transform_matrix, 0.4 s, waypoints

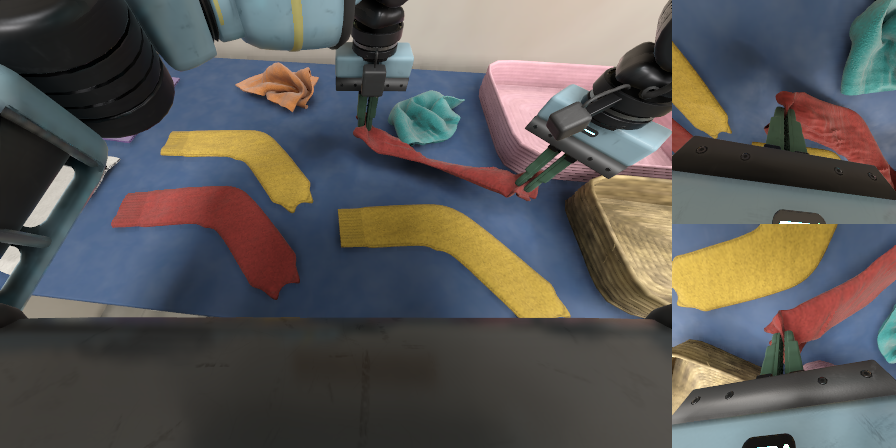R 449 -310 95, 1 1 -100, 81 59 1, 5. L 592 -55 94, 0 0 -100, -1 -100 0, 3. Base. Head 0 61. Camera 214 0 376, 48 0 -88, 0 -100 0
right matrix: -0.592 0.806 0.008 0.449 0.806 0.592 0.007 -0.310 0.000 0.011 -1.000 0.095; gripper: 0.005
left matrix: 1.000 -0.015 0.002 0.592 -0.015 -1.000 -0.001 -0.055 0.002 0.001 -1.000 0.094; gripper: 0.003
base: 0.000 0.000 0.000
head: 0.001 1.066

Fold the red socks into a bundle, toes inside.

right matrix: -0.602 0.799 0.003 0.449 0.799 0.602 0.007 -0.281 0.004 0.006 -1.000 0.157; gripper: 0.006
left matrix: 1.000 0.001 -0.005 0.592 0.001 -1.000 -0.003 -0.027 -0.005 0.003 -1.000 0.157; gripper: 0.000
